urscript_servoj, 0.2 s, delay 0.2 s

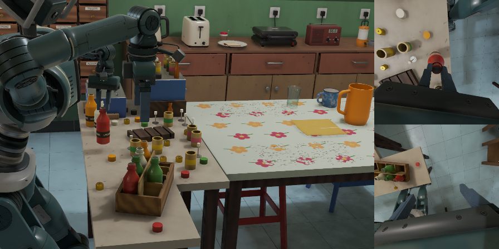R joints 10 118 16 114 -53 100 -151, 306 -371 429, 0 0 -100, 0 -100 0, 110. L joints 113 105 -117 135 -91 90 -77, 252 370 180, -5 -10 -99, -95 32 2, 23. Torso joints 405. Base. Camera 157 -1558 838, 20 91 -35, 98 -20 5
servoj([0.1784, 2.0600, 0.2749, 1.9970, -0.9283, 1.7507, -2.6308]) # right
rq_move(0) # right
servoj([1.9715, 1.8240, -2.0501, 2.3590, -1.5894, 1.5673, -1.3379]) # left
rq_move(202) # left
set_torso([0.405])
set_base([0.000, 0.000, 0.0000])

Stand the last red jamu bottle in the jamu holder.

servoj([0.1786, 2.0592, 0.2740, 1.9966, -0.9293, 1.7507, -2.6315]) # right
servoj([2.0422, 1.7341, -1.8560, 2.3792, -1.3768, 1.7272, -1.2150]) # left
rq_move(255) # left
set_base([0.000, 0.000, 0.0001])
